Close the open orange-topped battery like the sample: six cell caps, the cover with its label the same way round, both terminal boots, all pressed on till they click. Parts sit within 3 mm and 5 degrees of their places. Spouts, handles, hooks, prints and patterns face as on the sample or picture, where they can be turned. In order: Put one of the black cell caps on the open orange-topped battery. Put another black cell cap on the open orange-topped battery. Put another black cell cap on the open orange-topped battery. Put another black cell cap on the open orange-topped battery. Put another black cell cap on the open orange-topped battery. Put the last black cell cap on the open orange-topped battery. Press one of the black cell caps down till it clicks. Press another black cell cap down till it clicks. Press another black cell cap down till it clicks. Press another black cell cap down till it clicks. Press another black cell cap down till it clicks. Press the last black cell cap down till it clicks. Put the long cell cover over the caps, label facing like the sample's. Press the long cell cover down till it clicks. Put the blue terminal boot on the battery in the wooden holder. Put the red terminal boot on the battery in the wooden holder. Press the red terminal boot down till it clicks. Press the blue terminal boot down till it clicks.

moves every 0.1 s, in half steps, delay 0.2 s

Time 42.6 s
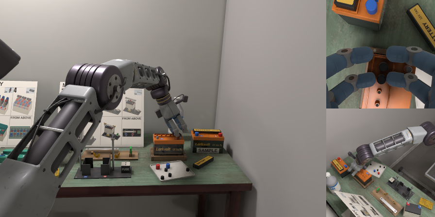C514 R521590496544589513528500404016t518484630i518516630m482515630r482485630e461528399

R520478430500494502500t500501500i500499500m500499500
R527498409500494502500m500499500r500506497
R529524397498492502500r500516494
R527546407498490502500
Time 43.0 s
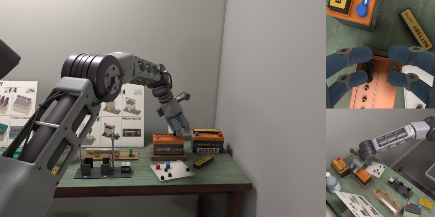C514 R523586490544589515531501405016t518484631i518516631m482517631r482470636e462520393

R525564420498492502500r500503499
R520570430498494502500r500499500
R516564445498494500500
R512550460
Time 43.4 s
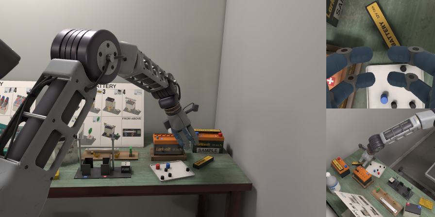C514 R528594471541589517536500407016t518484631i518516631m482516631r482485630e463508380

R507528479500498500500
hold
R500502500
hold
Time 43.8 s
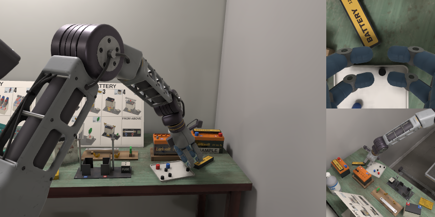C514 R531605462541590517539500408016t518484631i518516631m482516631r482484630e465507376

R500502500
R502510500
R504522501
R504528501
